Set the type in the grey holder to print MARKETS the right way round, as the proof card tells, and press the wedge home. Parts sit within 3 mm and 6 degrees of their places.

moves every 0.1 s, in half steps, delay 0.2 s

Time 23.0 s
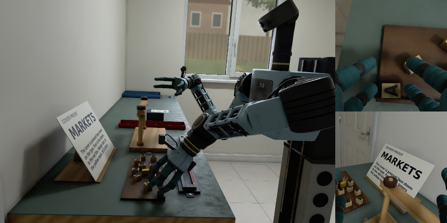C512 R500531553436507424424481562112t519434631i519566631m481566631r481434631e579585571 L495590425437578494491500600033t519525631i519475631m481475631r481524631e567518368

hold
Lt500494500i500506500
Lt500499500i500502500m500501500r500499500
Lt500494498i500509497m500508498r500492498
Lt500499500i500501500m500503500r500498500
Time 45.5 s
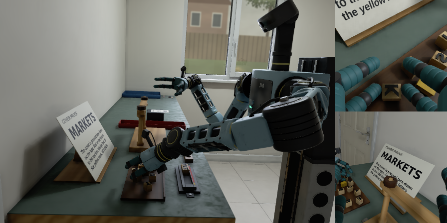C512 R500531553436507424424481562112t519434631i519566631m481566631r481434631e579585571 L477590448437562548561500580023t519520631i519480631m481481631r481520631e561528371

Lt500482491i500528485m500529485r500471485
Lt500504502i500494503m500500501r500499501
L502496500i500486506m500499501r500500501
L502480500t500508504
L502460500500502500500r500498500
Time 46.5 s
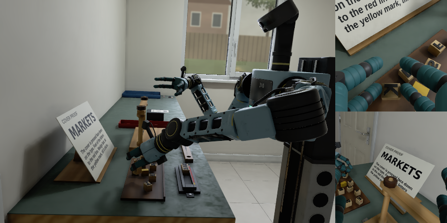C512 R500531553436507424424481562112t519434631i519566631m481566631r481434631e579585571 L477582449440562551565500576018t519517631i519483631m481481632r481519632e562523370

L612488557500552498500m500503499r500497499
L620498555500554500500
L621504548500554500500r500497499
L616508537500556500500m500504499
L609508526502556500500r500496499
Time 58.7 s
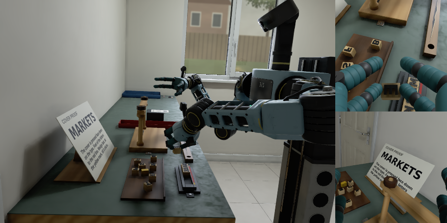C512 R500531553436507424424481562112t519434631i519566631m481566631r481434631e579585570 L512570461478562575596501528019t519518631i519483631m481482631r481518631e574522364

L533560471500532498500
L520542480
L511524489m500507498r500493498
L506510495500504500500
hold
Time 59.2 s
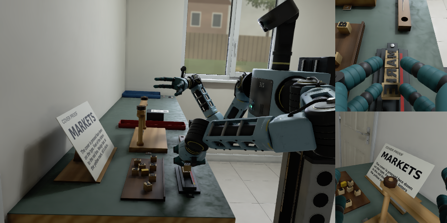C512 R500531553436507424424481562112t519434631i519566631m481566631r481434631e579584570 L520582455496562579600500505019t519518631i519483631m481482631r481518632e577527363

L502500500
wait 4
L502498502m500508497r500493497
hold
hold
hold
L500512500500502500500
L498526498r500492498
L498530498
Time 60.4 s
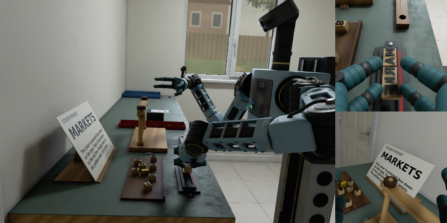C512 R500531553436507424424481562112t519434631i519566631m481566631r481434631e579585570 L521583455497562579600500504019t519518631i519483631m481482631r481518631e577527363

L498526500
L500522502
L502518502r500491497
L502514504
L502510504t500506500i500493500m500501498r500497498
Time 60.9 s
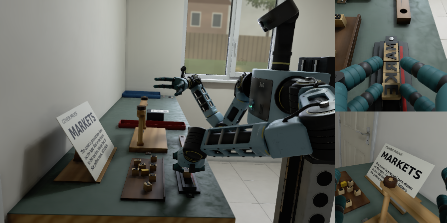C512 R500531553436507424424481562112t519434631i519566631m481566631r481434631e579585570 L520588455497561579600500503019t519518631i519483631m481482631r481518631e576529364

Lt500509500i500491500m500496498r500502498
L502504502m500495499r500504499
Lm500495499r500505499
Li500498500m500495501r500506501
Lm500496501r500505501
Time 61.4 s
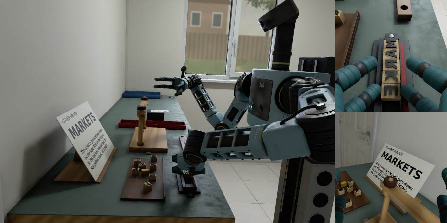C512 R500531553436507424424481562112t519434631i519566631m481566631r481434631e579585570 L520590456497561579600500504035t519526631i519475631m481478630r481521630e575529364

hold
hold
L500478500
L498458500500498500500
L485440495500486500500
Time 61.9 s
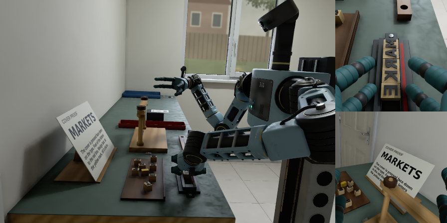C512 R500531553436507424424481562112t519434631i519566631m481566631r481434631e579585570 L520590456497561579600500503037t519527631i519474631m481474631r481526631e575529364

L471436491500470500500t500499500i500501500
L458440486500458500500t500495499i500507499m500506499r500494499
L452448483500450500500t500499500i500501500m500500501r500500501
L452456479500448500500t500495499i500508499m500508499r500492499
L451462475500446502500t500501501i500498501m500499501r500501501
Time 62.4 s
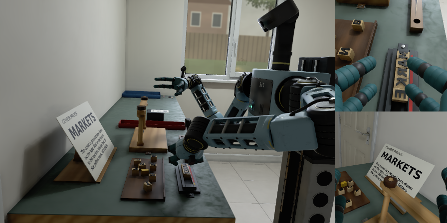C512 R500531553436507424424481562112t519434631i519566631m481566631r481434631e579585570 L514579454483562577598499522030t519524631i519477631m481476630r481523630e579526362

L453468472500446502500t500501500
L455472470500446502500
L457478470500446500500i500498500r500502500
L459484470500446500500e502490498
L461488470500446500500e500492498
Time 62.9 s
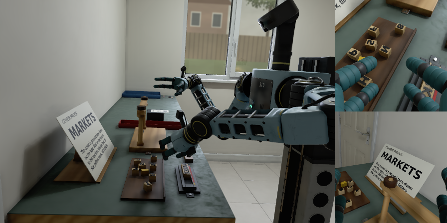C512 R500531553436507424424481562112t519434631i519566631m481566631r481434631e579585570 L504573448457562565584500555033t519525631i519476631m481476631r481524631e583524361

L465490469500446500500e494494501
L467494469500446500500e490498503
L469496471500446500500
L471498471498446500500
L473502472498444500500
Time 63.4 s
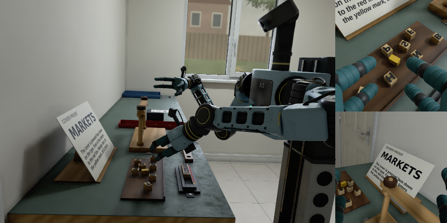C512 R500531553436507424424481562112t519434631i519566631m481566631r481434631e579585570 L497571442439563549562500578033t519525631i519475631m481476631r481525631e583523361

L475504474500444502500
L478506476500444502500
L480510478500444502500
L482512480500446502500
L484516483500446500500
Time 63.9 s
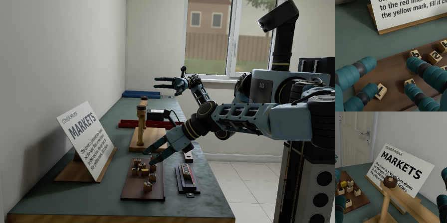C512 R500531553436507424424481562112t519434631i519566631m481566631r481434631e579585571 L491572436425563521527500596033t519525631i519475631m481476631r481525631e576524363

L486516485500446500500
L489518487498444500500
L493520489498444500500e428506541
L495520492498446500500
L495522494498446502500
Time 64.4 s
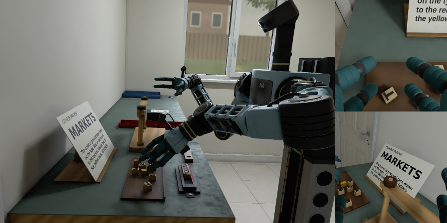C512 R500531553436507424424481562112t519434631i519566631m481566631r481434631e579585571 L487575432422563493491500600033t519525631i519475631m481476631r481525631e564526369

L498524498498446502500
L498526500498446502500
L502532504498450500500
L502536504498458500500e448520559
L504528504498470500500e462510544
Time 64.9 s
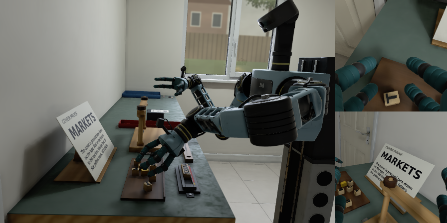C512 R500531553436507424424482562112t519434631i519566631m481566631r481434631e579585571 L486580431429562466456500590033t519525631i519475631m481476631r481525631e551530380

hold
L504506502
hold
hold
hold
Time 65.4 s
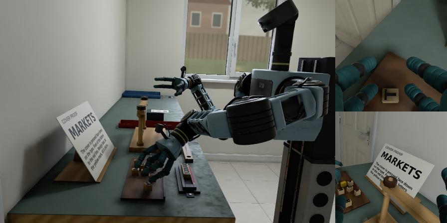C512 R500531554436507424424481562112t519434631i519566631m481566631r481434631e579585571 L487584432434561456445500584033t519525631i519475631m481476631r481525631e546531385

L502514498502500500500
L502528498
L504536498
L504534498
L504524500
L502512500
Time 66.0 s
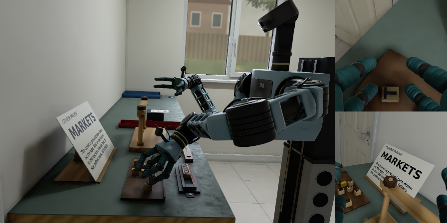C512 R500531554436507424424482562112t519434631i519566631m481566631r481434631e579585571 L487588431434562457445500583033t519525631i519475631m481476631r481525631e546533386

hold
Lt500496500i500505500m500506500r500495500
hold
Lt500496500i500505500m500506500r500495500
Lt500496500i500504500r500496500
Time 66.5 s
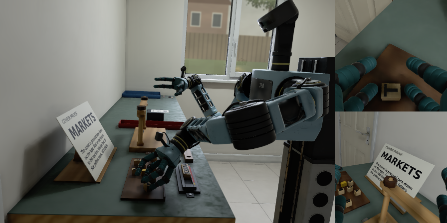C512 R500531554436507424424481562112t519434631i519566631m481566631r481434631e579585571 L487590431434562457445500583029t519523631i519477631m481478631r481523631e546534386

Li500505498m500505498r500495498
Lt500492497i500513495m500514494r500486495
L502496500t500488495i500521491m500522490r500478491
L502480500t500491496i500516493m500520491r500480492
L502458500t500497499i500507497m500517493r500483493
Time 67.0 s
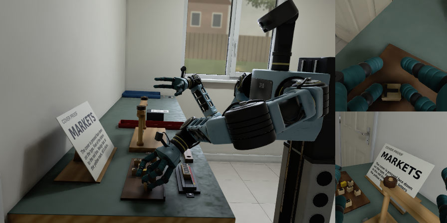C512 R500531554436507424424482562112t519434631i519566631m481566631r481434631e579585571 L487590431434562457445500583010t519515629i519488628m481483630r481518631e546534386

L500434502500510500500t500508504i500486506m500499501r500500501
L498418504500520500500
L495408509500534500500r500499501
L493402513500542500500i500494502
L493404513500548500500r500497500
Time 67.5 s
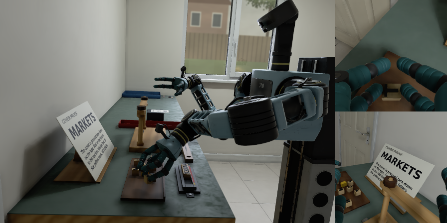C512 R500531554436507424424482562112t519434631i519566631m481566631r481434631e579585571 L487580432432562461450500587014t519516630i519486630m481481631r481519632e549528382

L493408515500552500500r500497499
L495416515500554500500m500502500
L497422514500554500500
L497428514500554500500m500503499r500497499
L499436514502552500500
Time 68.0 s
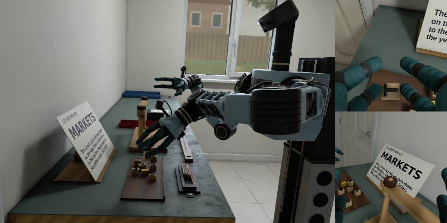C512 R500531554436507424424482562112t519434631i519566631m481566631r481434631e579585571 L485564435424562482477500597018t519518631i519483631m481481632r481518632e556522375

L499442514502552502500r500497499
L503450514502552500500m500504499
L505456514500554502500
L507464513500554500500e544488480
L509472513500554500500r500496498
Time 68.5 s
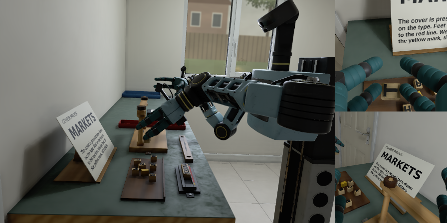C512 R500531553436507424424481562112t519434631i519566631m481566631r481434631e579585571 L485551439423563512516500599019t519518631i519483631m481481632r481518632e568518367

L511482513502554500500
L515492515502554500500m500504498
L519502514502554500500m500505498
L523512514500552500500
L527522513500552500500
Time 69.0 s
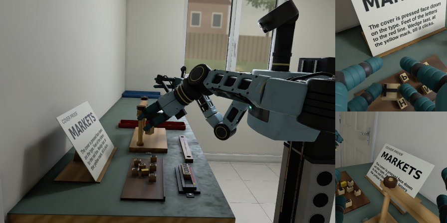C512 R500531553436507424424482562112t519434631i519566631m481566631r481434631e578585571 L486547442431563536547500588019t519518631i519483631m481481632r481518631e574518364

L533534513500552500500
L540544514500554500500m500505499r500495499
L548554513502554502500
L555564513502554502500
L561572512502554502500
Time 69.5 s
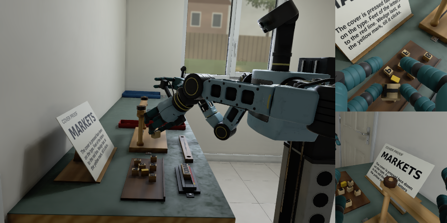C512 R500531553436507424424481562112t519434631i519566631m481566631r481434631e578585571 L493553446450563560577500564019t519518631i519483631m481482631r481518631e578521362

L567580511500554500500m500506498
L576586513500554500500r500494499
L582588514500554500500
L584584512502552500500
L579576510502546500500
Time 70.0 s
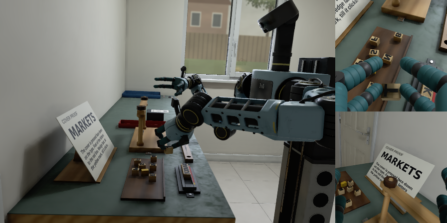C512 R500531553436507424424481562112t519434631i519566631m481566631r481434631e578585571 L504566448471562573593500536019t519518631i519483631m481482631r481518631e580525362

L567564508502538500500
L551554505502528500500
L533536505500518500500
L518520502500510500500r500493498
hold
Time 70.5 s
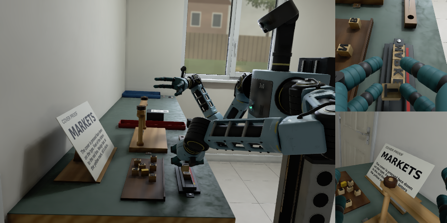C512 R500531553436507424424481562112t519434631i519566631m481566631r481434631e578585571 L519581450495561579600500507019t519518631i519483631m481482631r481518632e581529362

hold
hold
Lm500506498
Lr500493497
L500510502500502500500e490498503
L500520504m500507498r500493497e484500506
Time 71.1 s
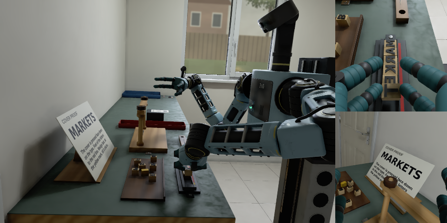C512 R500531553436507424424481562112t519434631i519566631m481566631r481434631e578585571 L521583450497561579600500504019t519518631i519483631m481482631r481518631e581529362

L500526504
L500524502500502500500r500493498
L502520502
L502516502
L502514502
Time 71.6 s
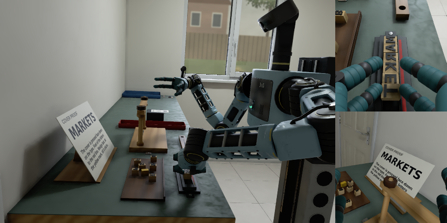C512 R500531553436507424424481562112t519434631i519566631m481566631r481434631e579585570 L520587451498561579600500502019t519518631i519483631m481482631r481518631e579529363

L500510502t500506500i500493500m500501499r500499499
L502506502t500509500i500491500m500497499r500503499
L502504502m500495499r500505499
Lm500495499r500505499
Lm500495500r500505500
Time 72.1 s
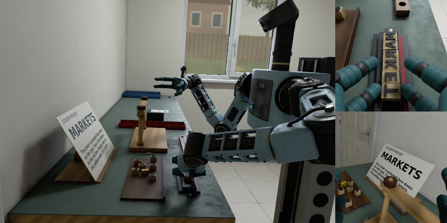C512 R500531553436507424424481562112t519434631i519566631m481566631r481434631e579585570 L520589451498561579600500502033t519525631i519475631m481479630r481520630e578530363

Lm500496501r500504501
Lr500503501
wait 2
L502480500
L498464502
L483454510500496500500
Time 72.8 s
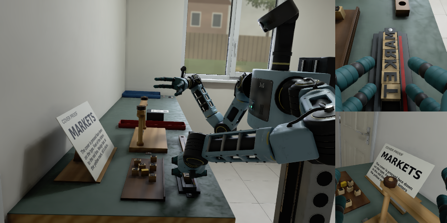C512 R500531553436507424424481562112t519434631i519566631m481566631r481434631e579585570 L520590451498561579600500502036t519526631i519474631m481474631r481526631e578530363

L462456520500492500500i500501500m500501500r500499500
L435466533500488500500t500496499i500507499m500507499r500494499
L412476543500482500500t500499500i500501500m500501500r500499500
L394484551500480502500t500495499i500508498m500508498r500493498
L385488555500476502500t500500501i500498500m500498500r500501500e412496547
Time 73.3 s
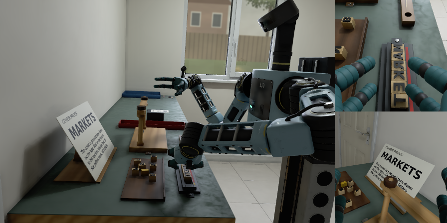C512 R500531553436507424424481562112t519434631i519566631m481566631r481434631e579585570 L514582454496561579600499506032t519525630i519477631m481477631r481524631e573529365

L383492556498476502500r500502501e413496553
L385496555498476502500e415496559
L396500550498478502500i500498501e423502560
L410504543500480502500e437504554
L431514533500484502500
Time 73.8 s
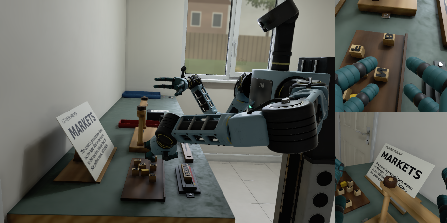C512 R500531553436507424424481562112t519434631i519566631m481566631r481434631e579585570 L492581465485562577598499520032t519524631i519476631m481476631r481524631e556529375

L450520523
L471518513500492502500
hold
hold
hold
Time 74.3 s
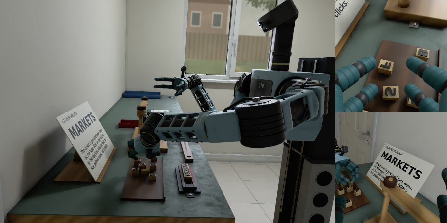C512 R500531554436507424424482562112t519434631i519566631m481566631r481434631e579585571 L480583470479562576596500528033t519524631i519475631m481476631r481525631e550531381

L502500500
hold
L502502500
L504514502500502500500
L504526502500504500500
L504534502
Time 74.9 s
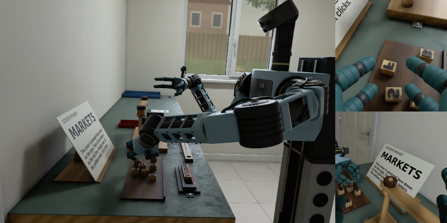C512 R500531554436507424424482562112t519434631i519566631m481566631r481434631e579585571 L479584470477561575596500529033t519524631i519475631m481476631r481525631e549531382

L502534502
L502524502
hold
hold
Lt500494500i500505500m500504501r500495500
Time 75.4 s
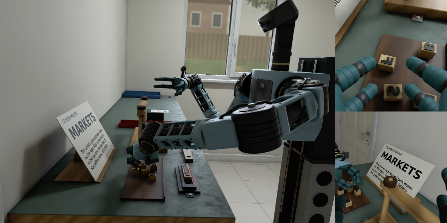C512 R500531554436507424424482562112t519434631i519566631m481566631r481434631e579585571 L479590471479561576596500527033t519524631i519475631m481476631r481525631e549534383

hold
Lt500494500i500505500m500505500r500495500
Lt500498499i500502499m500502499r500498499
L502496498t500494498i500508498m500508498r500493498
L502480498t500499500i500502500m500503500r500498500
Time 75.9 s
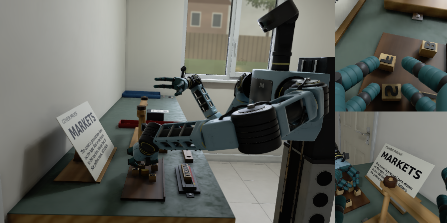C512 R500531554436507424424482562112t519434631i519566631m481566631r481434631e579585571 L479590471479562576596500527022t519518631i519480631m481479631r481519631e549535383

L504458498t500501501
L506434495500496502500
L511418489498490502500t500501500m500503500
L520406480498476500500r500498500e529430463
L527402471500464500500r500497500e544418456
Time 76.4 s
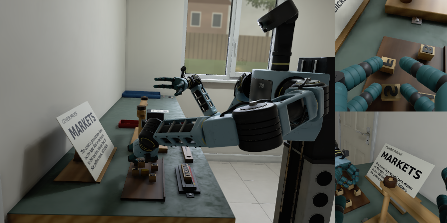C512 R500531553436507424424482562112t519434631i519566631m481566631r481434631e579585571 L479586471478562576596500528018t519517631i519483631m481481631r481519631e549532382

L533412469500454500500m500503499
L535426468502450500500
L535444470502448500500
L535458472502448500500m500503499r500496499
L534468477502448500500
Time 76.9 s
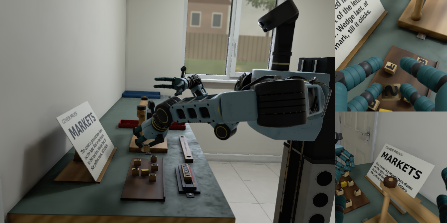C512 R500531553436507424424481562112t519434631i519566631m481566631r481434631e579585570 L483569465461562568587501549018t519517631i519482631m481481632r481519632e557517374

L530474477502446500500m500504499
L528480477502444500500
L526484477502444502500m500504498r500496498
L526488479502444502500r500495498
L526492479500446502500m500504498
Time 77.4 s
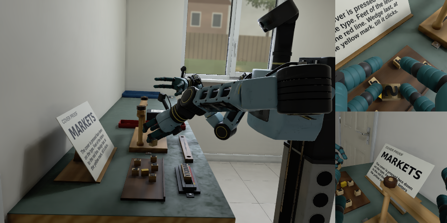C512 R500531553436507424424481562112t519434631i519566631m481566631r481434631e579585571 L490562459438562548562500579019t519517631i519482631m481482632r481519632e565513369

L526496481500446502500
L526500481500446502500m500505499
L526504481500444502500e459492528
L526506481500444500500
L527508483500444500500r500495498
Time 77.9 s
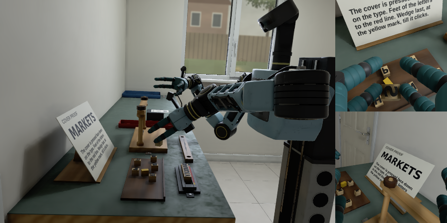C512 R500531553436507424424481562112t519434631i519566631m481566631r481434631e579585571 L494561455424561524530500595019t519517631i519482631m481481631r481518631e561514372

L527510483500446500500
L527512485500446500500m500506498
L527514485500446500500
L529516487498444500500r500495499
L527518487498444498500e441504570
